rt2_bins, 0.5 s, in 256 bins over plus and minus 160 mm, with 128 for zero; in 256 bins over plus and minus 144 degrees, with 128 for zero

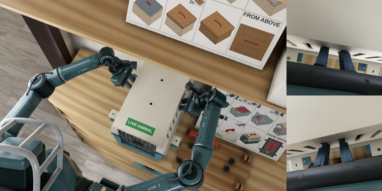R 555 -334 1102, 0 54 -84, 100 -1 0, 22. L 555 -105 1100, -1 -55 -83, -100 1 0, 22. Base. Camera 58 -372 2248, 37 17 -91, 41 -91 0

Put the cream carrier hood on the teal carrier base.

0 128 128 101 128 128 128 235 129 128 101 128 128 128 235 128 128 128
